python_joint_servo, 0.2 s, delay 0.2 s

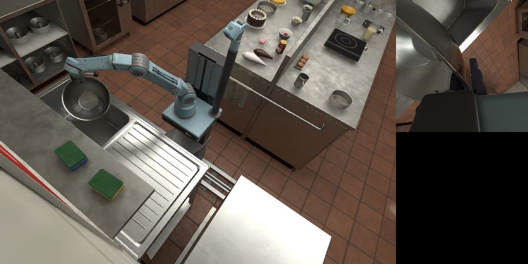R joints 32 39 -25 67 -29 79 -44, 450 -492 208, -18 -35 -92, -42 -82 39, 14. Torso joints 514. Base. Camera 942 541 1273, -50 -23 -83, -57 81 12
arm.servo_j([0.561, 0.683, -0.429, 1.174, -0.502, 1.381, -0.766])
arm.gripper.move(0.014)
torso.move(0.514)
base.move(0.000, 0.000, 0.000)

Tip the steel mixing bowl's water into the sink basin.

arm.servo_j([0.450, 0.728, -0.541, 1.112, -0.660, 1.337, -0.655])
arm.gripper.move(0.000)
